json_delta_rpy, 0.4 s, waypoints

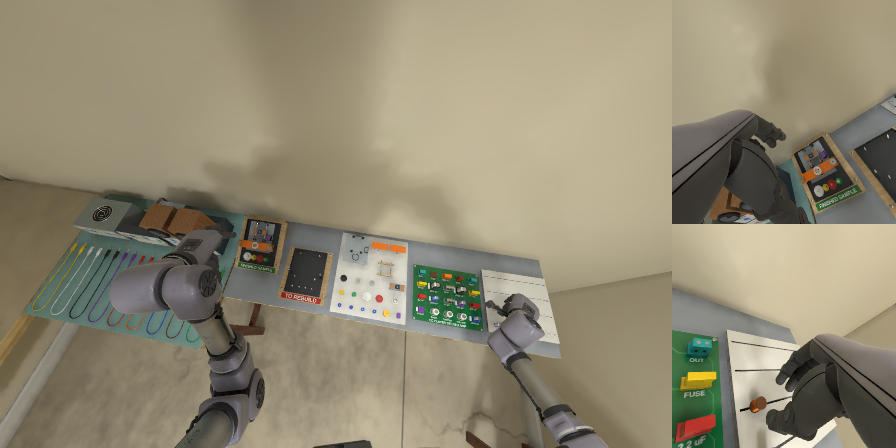R 239 -615 80, -5 -15 -99, 53 -84 10, 31, tips 15 23 125, 22 69 126, 5 69 125, -11 40 66, -27 38 59. L 428 265 374, 7 6 -100, -99 15 -5, 96, tips 15 12 123, 26 -105 124, 5 -106 125, -16 -106 122, -40 -102 103. Base. Head -6 64. Camera 221 -6 930, 43 -4 -90, -10 -100 0

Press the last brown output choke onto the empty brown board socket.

{"right": {"position": {"x": -1.0, "y": 3.9, "z": -21.6}, "rotation": {"roll": 8.1, "pitch": -2.4, "yaw": -7.3}, "grip": 0.27, "thumb": {"thumb_x": 0.0, "thumb_y": 3.2, "thumb_z": -0.5}, "index": {"index_x": 0.0, "index_y": -1.8, "index_z": -0.5}, "middle": {"middle_x": 0.0, "middle_y": -1.9, "middle_z": -0.5}, "ring": {"ring_x": 0.0, "ring_y": -1.0, "ring_z": 0.0}, "little": {"little_x": -0.3, "little_y": 0.1, "little_z": 0.2}}, "left": {"position": {"x": 0.1, "y": 0.0, "z": 0.0}, "thumb": {"thumb_x": 0.0, "thumb_y": -0.3, "thumb_z": 0.1}, "little": {"little_x": 0.1, "little_y": -0.4, "little_z": 0.2}}, "base": {"forward": 0.0, "left": -0.2, "turn_left": 0.0}}
